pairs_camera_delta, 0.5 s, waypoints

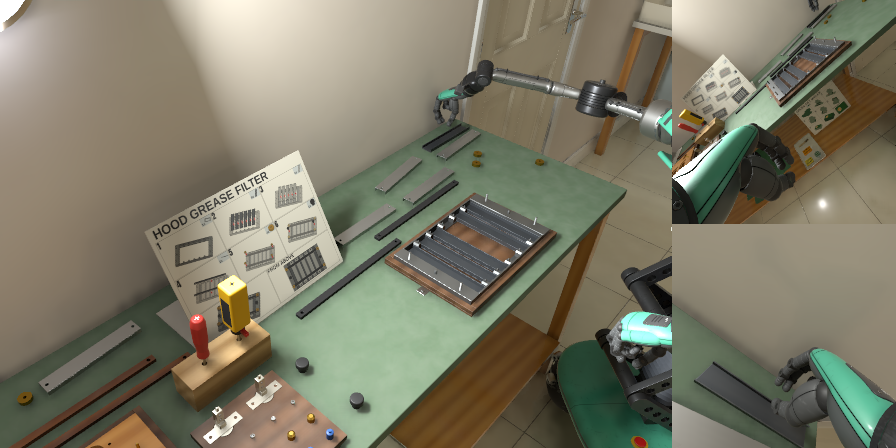R 360 -340 1934, 0 78 63, -73 -43 53, 16, tips 15 31 125, 24 62 125, 7 62 126, -10 40 66, -21 39 59. L 530 240 1052, -1 79 62, 66 47 -58, 8, tips 15 -35 124, 24 -58 125, 6 -59 125, -10 -40 66, -22 -39 59. Base. Camera 991, 1 -78 -62

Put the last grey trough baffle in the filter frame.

R: position x=-3 y=+35 z=+23 rotation rx=+0.4 ry=+1.2 rz=+0.9 grip=-1 thumb thumb_x=+0 thumb_y=+0 thumb_z=+0 index index_x=+0 index_y=+0 index_z=+0 ring ring_x=+0 ring_y=+0 ring_z=+0 little little_x=+0 little_y=+0 little_z=+0 | L: position x=+0 y=+0 z=+0 grip=-1 thumb thumb_x=+0 thumb_y=+0 thumb_z=+0 index index_x=+1 index_y=+0 index_z=+0 middle middle_x=+0 middle_y=+0 middle_z=+0 ring ring_x=+0 ring_y=+0 ring_z=+0 little little_x=+0 little_y=+0 little_z=+0
